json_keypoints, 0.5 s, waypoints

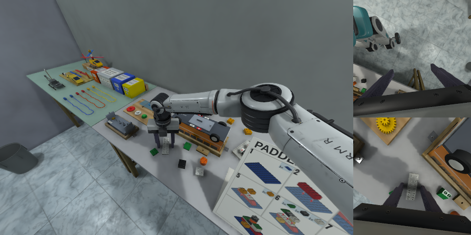R 504 54 12, -1 0 -100, 1 -100 0, 58. L 254 432 305, 0 0 -100, 0 100 0, 128. Base. Head 0 43. Camera 153 0 531, 73 0 -68, 0 -100 0
{"right": {"points": [505.1, 54.9, 132.2, 504.2, 93.6, 12.1, 504.7, 15.3, 12.3]}, "left": {"points": [253.7, 431.8, 424.6, 253.8, 505.8, 304.6, 253.7, 357.8, 304.6]}, "base": [0.0, 0.0, 0.000], "head": [-0.001, 0.751]}

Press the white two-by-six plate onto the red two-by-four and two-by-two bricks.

{"right": {"points": [505.0, 55.0, 132.2, 504.3, 74.7, 12.1, 504.5, 34.2, 12.3]}, "left": {"points": [253.8, 431.8, 424.6, 253.9, 505.9, 304.6, 253.8, 357.9, 304.5]}, "base": [-0.1, 0.0, 0.000]}
